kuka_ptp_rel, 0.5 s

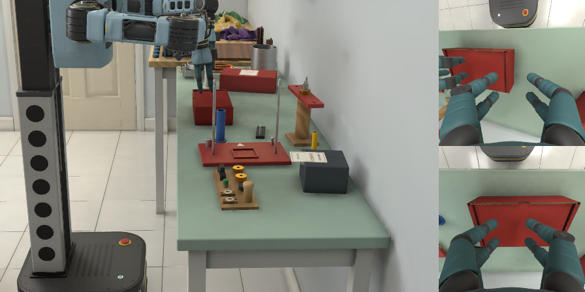R joints 86 14 -91 98 78 -87 -5, 432 29 113, 14 0 -99, 0 100 0, 43, tips 18 -30 131, 19 30 131, -19 30 131, -19 -30 131. L joints 68 60 -66 112 91 -86 -41, 446 193 143, 1 -27 -96, 1 96 -27, 45, tips 19 32 131, 19 -30 132, -19 -30 131, -19 33 131. Torso joints 655. Base. Camera 307 -1964 644, 8 93 -35, 100 -8 2

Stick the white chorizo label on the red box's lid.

R: PTP_REL {A1 3.49, A2 18.96, A3 2.19, A4 14.14, A5 4.42, A6 -1.77, A7 -5.10}
R: GRIP(43.3)
L: PTP_REL {A1 1.68, A2 2.44, A3 -1.77, A4 2.26, A5 -0.45, A6 -0.93, A7 0.17}
L: GRIP(44.2)
L: SET_ring({ring_x 0.0, ring_y -1.5, ring_z -0.2})
SET_torso({t1 1.2})
